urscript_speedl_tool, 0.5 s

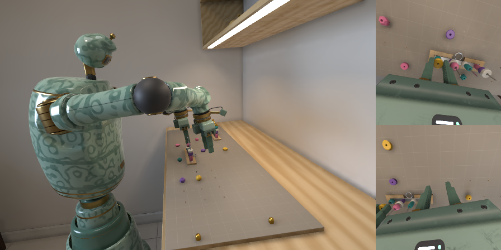R 62 299 758, 14 99 4, 29 0 -96, 36. L -27 318 928, 14 99 2, 10 0 -100, 23. Base. Camera 391, -2 25 97, 100 8 0

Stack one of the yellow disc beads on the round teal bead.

speedl(in_tool([0.000, 0.000, 0.000, 0.00, 0.00, 0.00]), a=5) # right
rq_move(173) # right
speedl(in_tool([-0.006, 0.000, 0.033, 0.00, -0.01, 0.00]), a=5) # left
rq_move(167) # left
set_base([0.000, 0.000, 0.000])
